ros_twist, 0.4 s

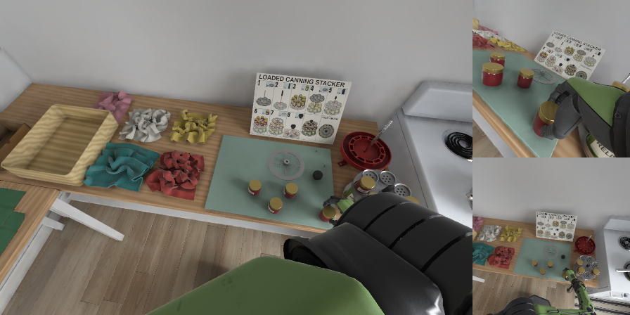R 211 -477 57, 29 17 -94, 93 -29 23, 45, tips 15 16 124, 24 77 125, 6 76 125, -10 41 62. Base. Head -25 57. Camera 113 -30 883, 49 -23 -84, -42 -91 0

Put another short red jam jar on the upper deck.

twist: {linear: {x: 0.000, y: 0.000, z: 0.017}, angular: {x: 0.00, y: 0.00, z: 0.07}}
gripper: {position: 0.031}
thumb: {thumb_x: 0.000, thumb_y: 0.003, thumb_z: 0.000}
index: {index_x: 0.000, index_y: 0.000, index_z: 0.000}
middle: {middle_x: 0.000, middle_y: 0.000, middle_z: 0.000}
ring: {ring_x: 0.000, ring_y: 0.003, ring_z: -0.011}
cmd_vel: {linear: {x: 0.000, y: 0.000}, angular: {z: 0.000}}
head: {pan: 0.00, tilt: 0.00}
